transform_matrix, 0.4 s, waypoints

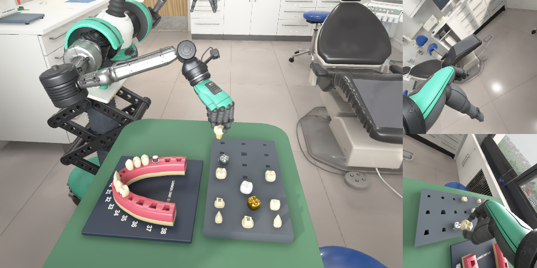R 552 -474 142, 0 0 -100, 84 -55 0, 12, tips 15 28 124, 15 64 126, 6 45 62, -10 42 56, -22 41 51. L 408 435 279, 0 0 -100, -100 0 0, 96, tips 15 12 123, 21 -106 124, 4 -106 125, -13 -107 122, -28 -104 102. Base. Camera 584 -1186 584, -10 83 -55, 99 11 -1
right matrix: 0.550 0.835 0.003 0.552 0.835 -0.550 -0.003 -0.474 -0.001 0.004 -1.000 0.142; gripper: 0.012; thumb: 0.015 0.028 0.124; index: 0.015 0.064 0.126; middle: 0.006 0.045 0.062; ring: -0.010 0.042 0.056; little: -0.022 0.041 0.051
left matrix: 0.001 -1.000 0.003 0.408 -1.000 -0.001 -0.002 0.435 0.002 -0.003 -1.000 0.279; gripper: 0.096; thumb: 0.015 0.012 0.123; index: 0.021 -0.106 0.124; middle: 0.004 -0.106 0.125; ring: -0.013 -0.107 0.122; little: -0.028 -0.104 0.102
base: 0.000 0.000 0.000

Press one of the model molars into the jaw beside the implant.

right matrix: 0.860 0.509 -0.009 0.466 0.509 -0.860 -0.007 -0.511 -0.011 0.002 -1.000 0.142; gripper: 0.000; thumb: 0.016 0.046 0.119; index: 0.018 0.045 0.120; ring: -0.011 0.042 0.056; little: -0.021 0.041 0.051
left matrix: 0.001 -1.000 0.003 0.408 -1.000 -0.001 -0.002 0.435 0.002 -0.003 -1.000 0.278
